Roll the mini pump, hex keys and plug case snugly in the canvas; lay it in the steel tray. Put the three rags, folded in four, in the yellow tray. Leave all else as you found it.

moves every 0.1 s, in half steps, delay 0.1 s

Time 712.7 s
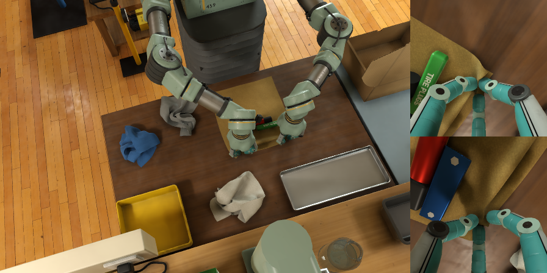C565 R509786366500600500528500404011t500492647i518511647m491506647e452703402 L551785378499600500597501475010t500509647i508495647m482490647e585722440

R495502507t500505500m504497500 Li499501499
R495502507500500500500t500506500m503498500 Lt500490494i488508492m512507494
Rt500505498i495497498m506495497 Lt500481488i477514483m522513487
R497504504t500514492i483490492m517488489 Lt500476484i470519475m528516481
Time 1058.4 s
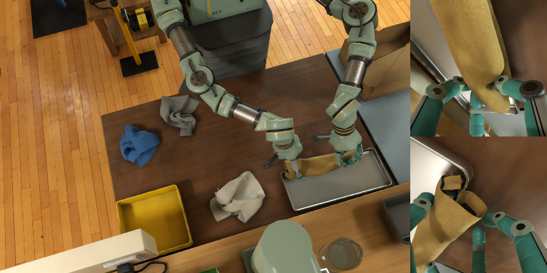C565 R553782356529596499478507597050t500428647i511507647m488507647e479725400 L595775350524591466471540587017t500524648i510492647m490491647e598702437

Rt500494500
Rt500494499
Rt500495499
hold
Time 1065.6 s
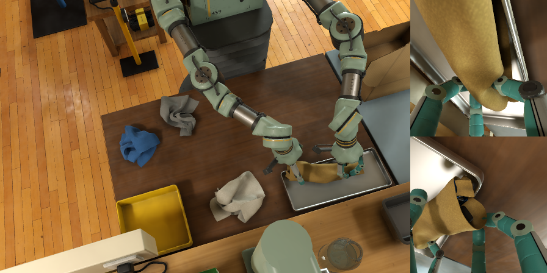C565 R553779353533594503476505597056t500419646i511507647m488507647e483723402 L597782343524591466471540587017t500522648i511490648m491490647e590711431

hold
Lt500497499
hold
hold
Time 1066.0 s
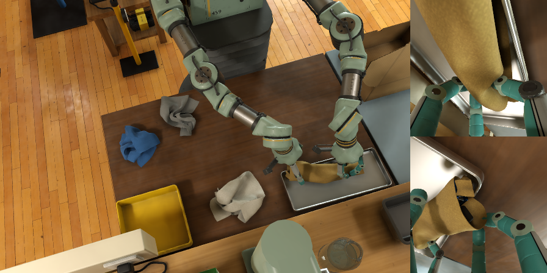C565 R553779353533594503476505597056t500419646i511507647m488507647e483723402 L597782343524591466471540587017t500522648i511490648m490490647e590711431

hold
hold
hold
hold
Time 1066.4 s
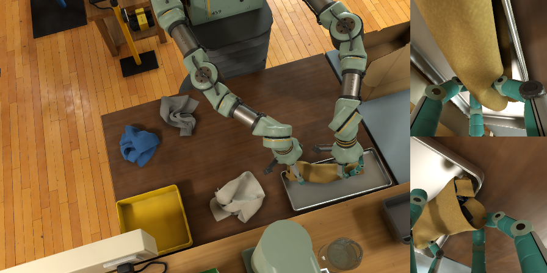C565 R553779353533594503476505597056t500419646i511507647m488507647e483723402 L597782343524591466471540587018t500522647i511490648m490490647e590711432

hold
hold
hold
hold
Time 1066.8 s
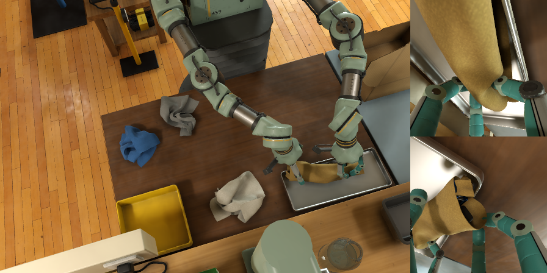C565 R553779353533594503476505597056t500419646i511507647m488507647e483723402 L597782343524591466471540587017t500522647i511490648m490490647e590711432

hold
hold
hold
hold
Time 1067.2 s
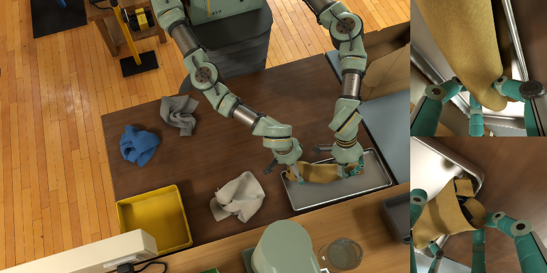C565 R553779353533594503476505597056t500419646i511507647m488507647e483723402 L597782343524591466471540587018t500522647i511490648m490490647e590711432

hold
hold
hold
hold
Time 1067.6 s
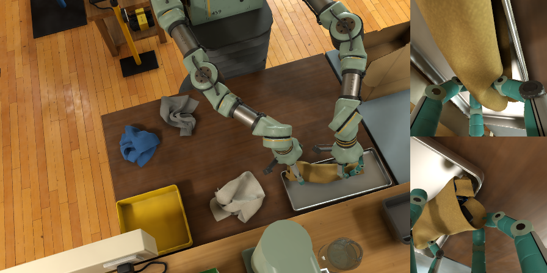C565 R553779353533594503476505597056t500419646i511507647m488507647e483723402 L597782343524591466471540587018t500522647i511490648m490490647e590711432

hold
hold
hold
hold
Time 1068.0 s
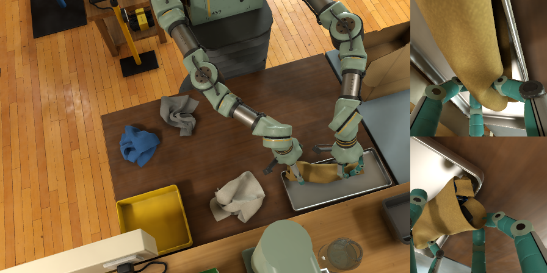C565 R553779353533594503476505597056t500419646i511507647m488507647e483723402 L597782343524591466471540587018t500522647i511490648m490490647e590711432

hold
hold
hold
hold
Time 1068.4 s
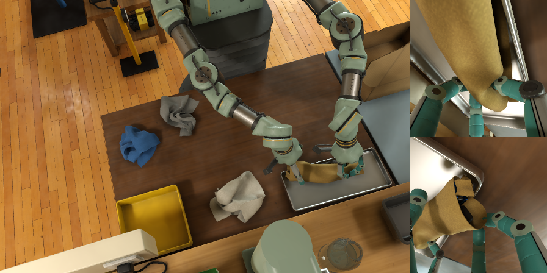C565 R553779353533594503476505597056t500419646i511507647m488507647e483723402 L597782343524591466471540587018t500522647i511490648m490490647e590711432

hold
hold
hold
hold
